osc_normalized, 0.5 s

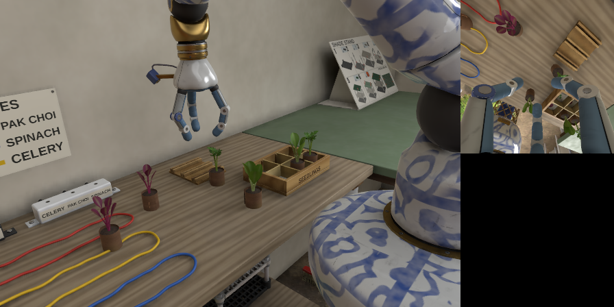R 522 52 963, 0 -1 -100, 6 -100 1, 54, tips 0 -35 147, 30 18 147, -30 17 147. Base. Camera -25 502 1186, 66 -65 -37, -71 -70 -5

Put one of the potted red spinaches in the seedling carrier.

[0.289, 0.569, -0.089, 0.002, 0.004, -0.002, 0.24, 0.000, 0.000, 0.000, 0.000, 0.000, 0.000, 0.000, 0.000, 0.000, 0.000, 0.000, 0.000]
